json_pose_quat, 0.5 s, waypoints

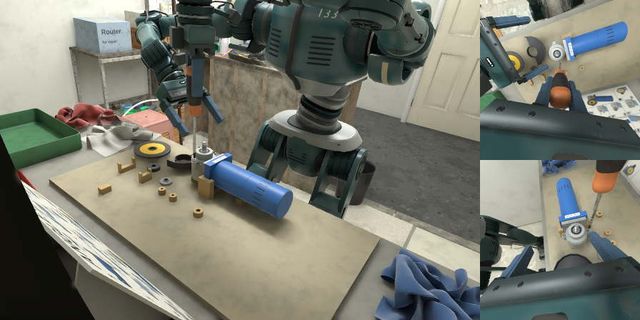R 347 -108 136, 0 77 -64, 100 1 0, 110. L 419 -60 250, 0 0 -100, 50 87 1, 29. Base. Camera 875 406 438, -71 -52 -47, -62 78 7
{"right": {"position": [0.347, -0.108, 0.136], "rotation": [0.300, -0.638, -0.643, -0.299], "gripper": 0.110}, "left": {"position": [0.419, -0.060, 0.250], "rotation": [0.001, 0.257, 0.967, 0.003], "gripper": 0.029}, "base": [0.000, 0.000, 0.000]}

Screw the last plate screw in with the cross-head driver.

{"left": {"position": [0.419, -0.059, 0.251], "rotation": [-0.001, -0.269, 0.963, 0.002], "gripper": 0.000}}
